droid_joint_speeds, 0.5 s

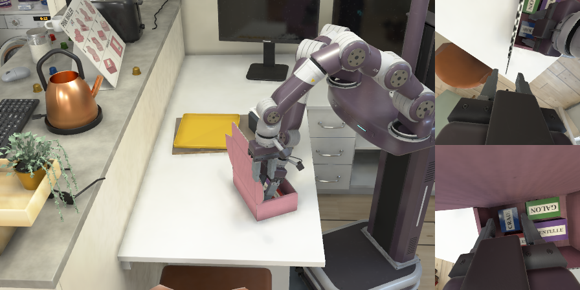R joints -33 50 26 82 -78 12 110, 496 49 68, 40 0 -91, -2 -100 0, 58. L joints -6 42 5 84 -1 45 -84, 541 149 229, 9 -1 -100, -100 0 -9, 40. Torso joints 712. Base. Camera 1055 1250 1164, -27 -79 -56, -93 35 -5

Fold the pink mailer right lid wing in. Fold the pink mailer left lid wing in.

[0.27, -0.09, -0.88, 0.89, 1.21, -0.06, -2.27, 0.58, 0.00, 0.00, 0.00, 0.00, 0.00, 0.00, 0.00, 0.57, 0.000, 0.000, 0.000, 0.000]
